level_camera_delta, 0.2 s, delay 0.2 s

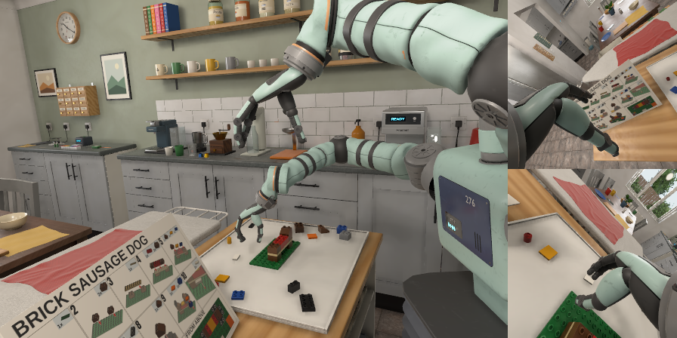R -34 440 1004, 2 100 -10, -91 5 40, 40, tips 13 13 104, 20 65 105, 5 66 105. L 25 85 591, 0 100 0, 100 0 -3, 81, tips 13 10 103, 18 -89 104, 3 -90 105. Base. Camera 1385, -1 22 98, 100 6 0

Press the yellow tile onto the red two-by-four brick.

R436526441493498500499t500500500i500501500m500500500 L500500500500500500500 B500500500
